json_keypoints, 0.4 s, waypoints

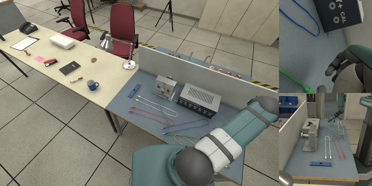R 290 -409 50, -23 -40 -89, 89 -45 -4, 13, tips 17 27 107, 17 67 108, 6 43 74. Base. Camera 13 171 1010, 59 -1 -81, -1 -100 0
{"arm": {"points": [318.5, -361.1, 156.7, 275.6, -401.4, 50.8, 305.0, -416.1, 49.6], "thumb": [17.5, 27.2, 106.6], "index": [17.3, 66.7, 107.7], "middle": [6.4, 43.5, 74.1]}, "base": [0.0, 0.0, 0.000]}

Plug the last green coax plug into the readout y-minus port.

{"arm": {"points": [293.6, -396.0, 141.2, 249.6, -432.7, 34.5, 277.6, -451.0, 34.4], "thumb": [17.2, 26.3, 106.1], "index": [17.3, 66.4, 107.6], "middle": [6.4, 43.3, 74.6]}, "base": [0.1, 0.0, 0.000]}
